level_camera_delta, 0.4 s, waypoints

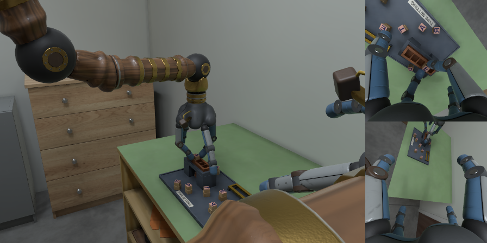R 219 210 324, -5 64 77, 100 3 4, 195, tips 0 -110 179, 109 0 179, 0 109 179, -109 0 179. L 38 416 850, 0 100 0, -92 0 -39, 17, tips 0 18 178, 116 0 177, 0 -19 178, -117 0 177. Camera 508, -1 34 94, 100 1 0

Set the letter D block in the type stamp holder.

R500500500500500500500 L500499500500501500512t500506501i527500482m500494501r473500483
